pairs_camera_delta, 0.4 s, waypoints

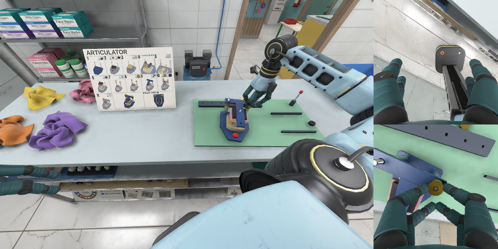R 294 -95 581, 0 65 76, 97 -20 16, 21, tips 18 -18 130, 19 19 131, -19 6 127, -19 -7 127. L -345 151 261, 0 65 76, 84 -42 35, 112, tips 19 66 131, 19 -66 131, -19 -66 131, -19 66 131. Base. Head -33 50. Camera 511, 0 -65 -76

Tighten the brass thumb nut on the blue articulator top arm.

R: position x=-18 y=-4 z=+3 rotation rx=+0.1 ry=+39.4 rz=+47.1 grip=-15 thumb thumb_x=+0 thumb_y=+12 thumb_z=-4 index index_x=+0 index_y=-19 index_z=-8 middle middle_x=+0 middle_y=-5 middle_z=-2 ring ring_x=+0 ring_y=+6 ring_z=-2 | L: position x=+0 y=+0 z=+0 rotation rx=+0.0 ry=+0.0 rz=+0.0 | base forward=+0 left=+0 turn_left=+0.0
